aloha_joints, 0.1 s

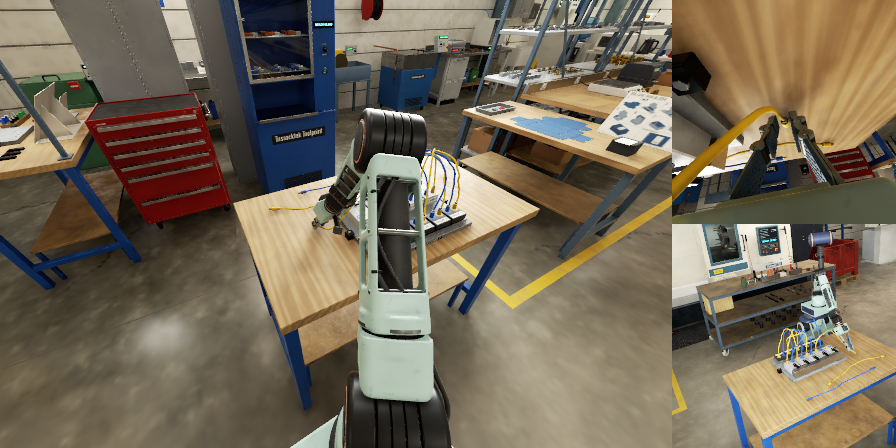R joints 33 48 11 92 42 13 109, 678 -219 32, 57 4 -82, -7 100 -1, 21. Torso joints 363. Base. Head -29 40. Camera -6 93 659, 67 -38 -64, -49 -87 0
[0.580, 0.836, 0.199, 1.613, 0.737, 0.233, 1.897, 0.15, 0.363, 0.000, 0.000, 0.000, -0.514, 0.699]

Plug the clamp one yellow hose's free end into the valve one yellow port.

[0.577, 0.837, 0.196, 1.609, 0.737, 0.236, 1.900, 0.08, 0.363, 0.000, 0.000, 0.000, -0.512, 0.698]
